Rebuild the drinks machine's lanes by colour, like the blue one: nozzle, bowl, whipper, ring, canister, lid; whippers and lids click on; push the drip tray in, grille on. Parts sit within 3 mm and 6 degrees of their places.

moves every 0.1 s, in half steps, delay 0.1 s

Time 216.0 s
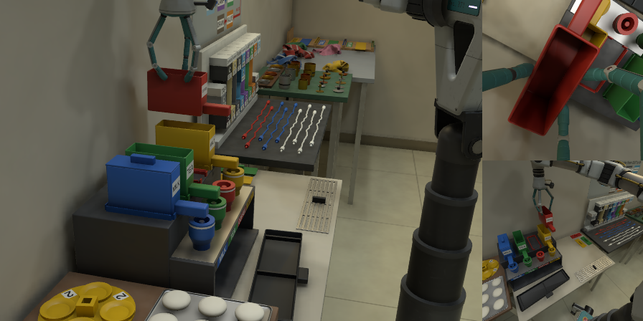C522 R465576576500600500477500403061t500455699i528517699m472517698e531519638

R510496364
R508536382
R505580411
R505612444e490554469
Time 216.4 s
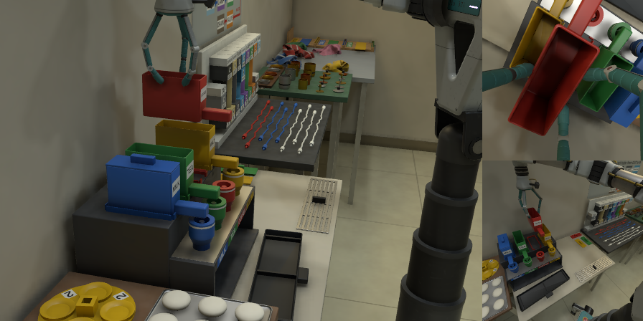C522 R466575554500600500477500403061t500455699i528517699m472517698e526517622

R505628473
R504620489
R504600497
R504568499
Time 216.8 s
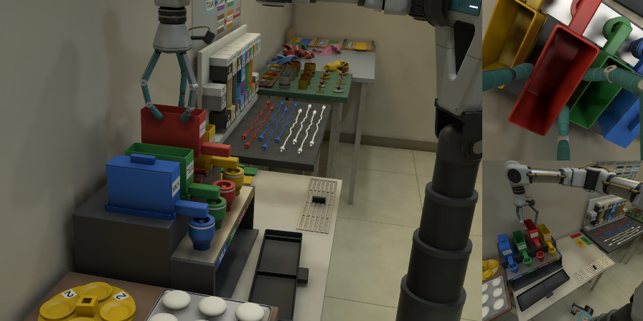C522 R466597547500600500477500403061t500455699i528517699m472517698e525529618

R504536499
hold
hold
hold
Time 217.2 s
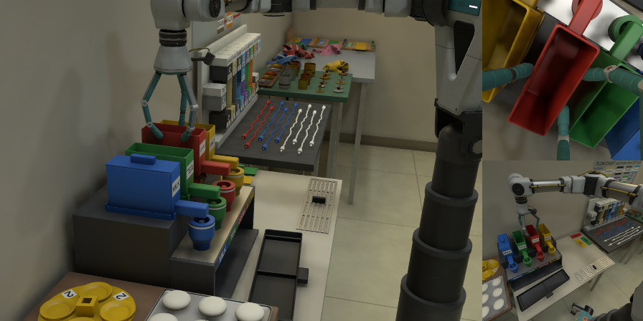C522 R466604547500600500477500403061t500455699i528517699m472517698e525531618

hold
R504496497
R503498495500502500500
R503502493
R501506496
R502510498
